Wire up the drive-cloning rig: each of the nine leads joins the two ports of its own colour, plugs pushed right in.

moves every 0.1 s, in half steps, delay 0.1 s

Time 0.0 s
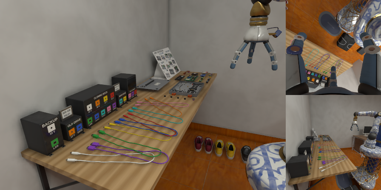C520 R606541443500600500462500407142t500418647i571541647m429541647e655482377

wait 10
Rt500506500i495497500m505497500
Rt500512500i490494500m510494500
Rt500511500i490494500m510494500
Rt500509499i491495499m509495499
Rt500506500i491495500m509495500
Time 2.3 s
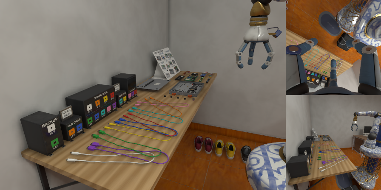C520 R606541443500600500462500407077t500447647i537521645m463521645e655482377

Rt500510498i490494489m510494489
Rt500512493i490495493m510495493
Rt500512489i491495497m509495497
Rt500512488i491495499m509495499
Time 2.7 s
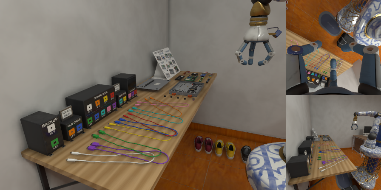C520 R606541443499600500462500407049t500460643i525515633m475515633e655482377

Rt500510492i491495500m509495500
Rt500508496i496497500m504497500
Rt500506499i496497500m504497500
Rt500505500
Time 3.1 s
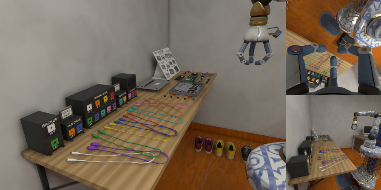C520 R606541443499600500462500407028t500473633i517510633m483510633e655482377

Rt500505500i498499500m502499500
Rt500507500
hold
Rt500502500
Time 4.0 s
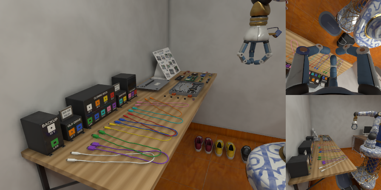C520 R606541443500600500462500407015t500483632i513507631m487507631e655482377

hold
B501496500
B505486498
B509472496
B513460495
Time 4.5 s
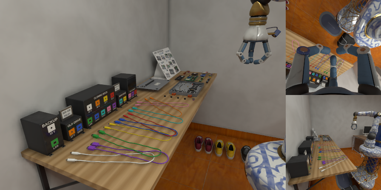C520 R607541447500600500462500407017t500483633i515508632m485508632e655482379

B516451495
B518446494
B518445494
B517449494
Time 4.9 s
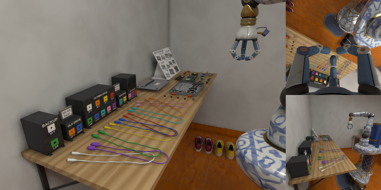C520 R610541471500600500460500408017t500483633i515508632m485508632e657482401

B515455495
B512465496
B508477497
hold
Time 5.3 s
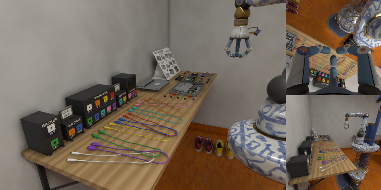C520 R613541491499600500459500409018t500483633i515508632m485508632e659482421

B505499499
B514500498
B524498497
B533497496
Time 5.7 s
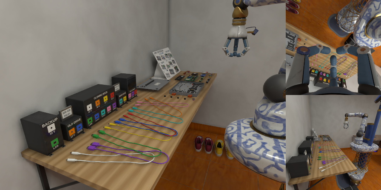C520 R610541493499600500459500409018t500483633i515508632m485508632e657482425

B539496495
B543496494
B545496494
B545497494
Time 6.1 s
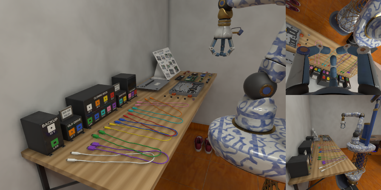C520 R597540502500600500457500410018t500483633i515508632m485508632e643482433

B543499496
B538498496
B531498496
B522499497
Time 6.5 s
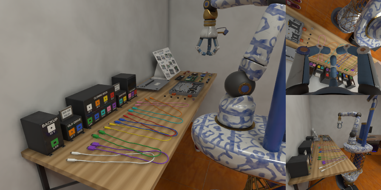C520 R582540511500600500456500410018t500483633i515508632m485508632e625481443

B512500498
hold
hold
hold
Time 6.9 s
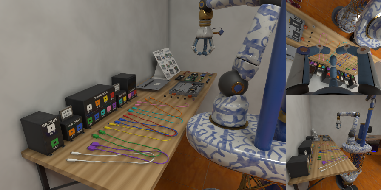C520 R579540514500600501455500411018t500483633i515508632m485508632e619481447

hold
hold
hold
R480496509500508500500
R462490512501518503500
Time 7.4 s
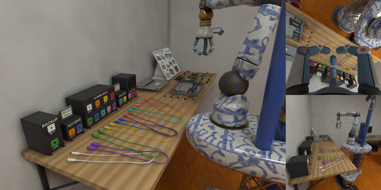C520 R579540514500600501455500411018t500483633i515508632m485508632e619481447

R446490512501528503500
R441490513500532504500
R440498515501534505500
R447510514501534505500
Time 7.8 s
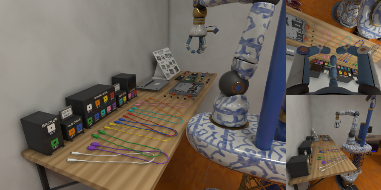C520 R568537515498600502439500421018t500483633i515508632m485508632e609478447

R452522513500534507500
R455530512499534506500
R460534511499534506500
R462538512499534506500
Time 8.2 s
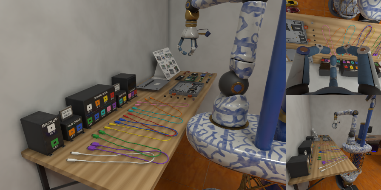C520 R558541517495600503420498440018t500483633i515508632m485508632e600476447

R463540510499534506500
R460540511500534504500
R460538511500534504500
R462538509499534506500
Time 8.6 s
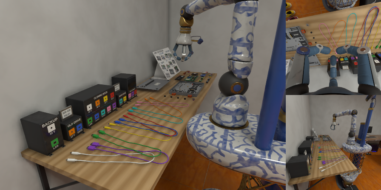C520 R550549518492600505407494463018t500483633i515508632m485508632e592475448

R463540510498532508500
R463538510498532508500
R463538510499534506500
R463540510499534506500
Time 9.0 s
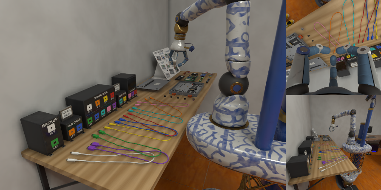C520 R541557519488599506401489488018t500483633i515508632m485508632e585476449

R462540512498534508500
R460538511498534508500
R462538509498532508500
R462538509496532507500
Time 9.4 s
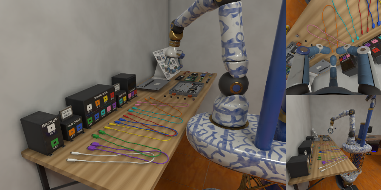C520 R533565520485599508402484514018t500483633i515508632m485508632e577476451

R463540510496534507500
R463540510498534508500
R464538509498532508500
R463538510496532507500
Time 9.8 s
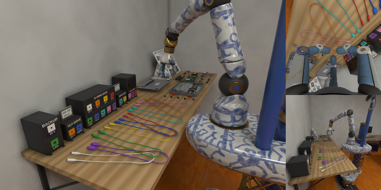C520 R525573521482598509410480539018t500483633i515508632m485508632e568478452

R463538510495534509500
R462538509495534509500
R463540508495532509500
R462540509495532509500
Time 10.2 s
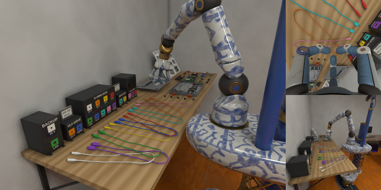C520 R517580522479597511425477562018t500483633i515508632m485508632e559481454

R462540509495532509500e470512491
R462542509495532509500
R459542510495532509500
R459544510495534509500
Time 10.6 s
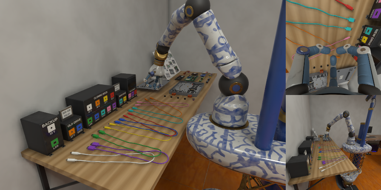C520 R509589523476596512444476579018t500483633i515508632m485508632e550486456

R457546509495532509500
R455548508494532510500
R454550510494532510500
R453550511494532510500
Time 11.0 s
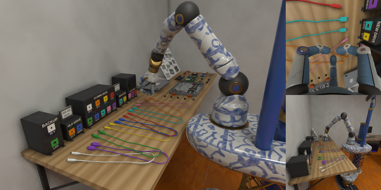C520 R499598525474595514467478592018t500483633i515508632m485508632e541492459

R454550510492530509500
R457546509492528509500
R468536506496522507500
R481524505497512505500
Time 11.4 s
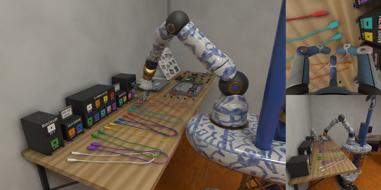C520 R489609526471594515491482598018t500483633i515508632m485508632e533500462

R490512505
hold
R499502502500502500500
R499502502
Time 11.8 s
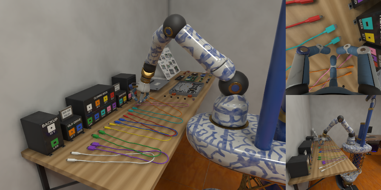C520 R487611527470594515497483599018t500483633i515508632m485508632e531502463

R498504503500500500500
hold
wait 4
R499504506
hold
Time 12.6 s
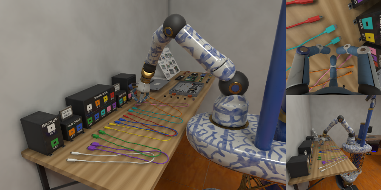C520 R487611526470594515498483599018t500483633i515508632m485508632e531502463

hold
R498504503
hold
R498506503
R496514502500504500500
R491526504500508500500
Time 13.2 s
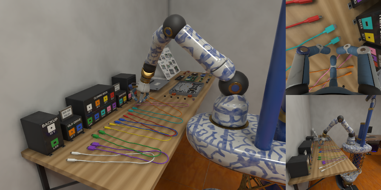C520 R487612527470594515498483599018t500483633i515508632m485508632e531502463

R486534503500512500500
R485536502500512500500
R487530502500510500500e484510481
R491522504502508501500
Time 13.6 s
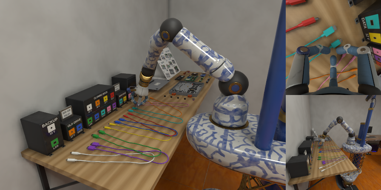C520 R484618527471594518505483598018t500483633i515508632m485508632e527506463

hold
R499506502
hold
hold
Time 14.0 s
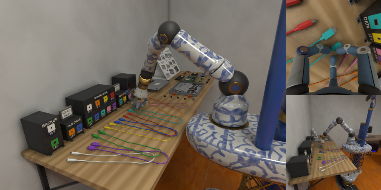C520 R484620527471594520509482598018t500483633i515508632m485508632e525508463

hold
R497510505
R494516506
R495516504
R498514503
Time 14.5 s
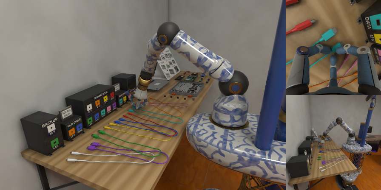C520 R483622527471594519509482598018t500483633i515508632m485508632e525509463

R499512502
R498510503
hold
Ri500500501m500500501
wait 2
R498506503t500499501
Rt500502501i498499501m502499501
R499504502t500504500i496498500m504498500
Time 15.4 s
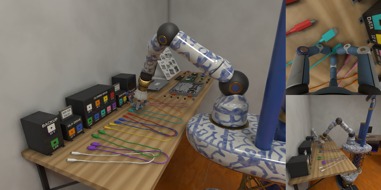C520 R483623527471594520509482598017t500483632i515508632m486508632e524509464

Rt500505500
Rt500505500i496498500m504497500
R498506503t500500499i499499499m501499499
Rt500501498i497498498m503498497
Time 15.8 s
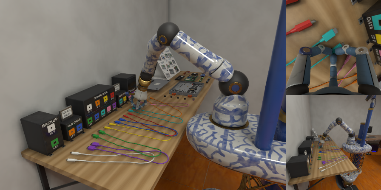C520 R483623527471594520509482598009t500488633i511507632m490506633e524509464

Rt500503497i496498497m505497496
R499500502t500502499i497499499m504498498
R499494502i500500501m503499498
R498488503t500502500i501500502m502498499
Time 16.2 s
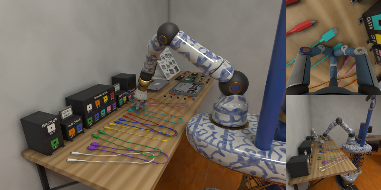C520 R483622527471594520509482598005t500488632i508505630m491506631e524509464

R500484504i500500501m500498500
R500478504t500501500
R499472502t500502499m501498499
R498474503i499499500
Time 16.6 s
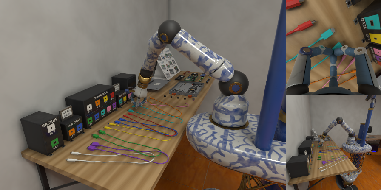C520 R483618527471594519509482598005t500489632i509505631m491505632e526507462

R500480504498500499500
R498490503
hold
Ri498499499m503497498
